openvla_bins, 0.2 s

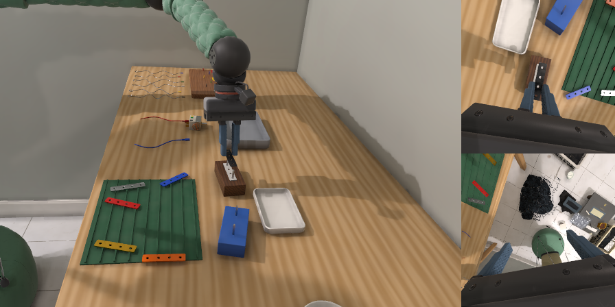R -481 -117 604, -8 87 49, -66 32 -68, 110. L -3 -8 863, -1 96 27, -97 5 -22, 15. Camera 498, 8 -87 -49

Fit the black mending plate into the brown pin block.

128 128 128 128 128 128 255 129 132 131 127 127 128 0
